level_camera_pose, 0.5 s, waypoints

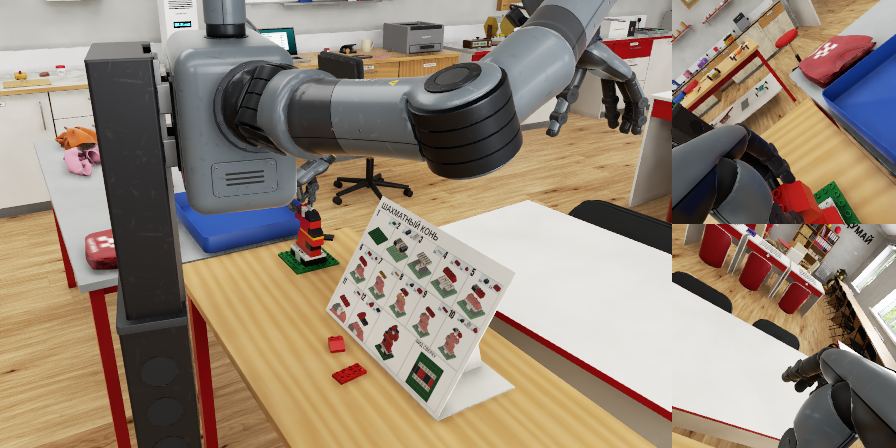R 382 227 886, 1 100 0, 95 -1 30, 96, tips 17 -13 122, 29 106 123, 6 107 125, -18 107 121. L -90 607 1495, 0 100 0, 86 0 50, 26, tips 17 -24 123, 25 -65 125, 6 -66 124, -13 -42 57. Base. Camera 760, 0 40 91, 100 0 0
R595557472501600500595499530096t500500500i500500500m500500500r500500500 L478652624500600500586500550026t500500500i500500500m500500500r500500500 B500500500

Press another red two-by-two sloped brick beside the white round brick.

R596557472501600500595499530096 L478648624500600500586500550032t500502500i500497500m500497500r500501500
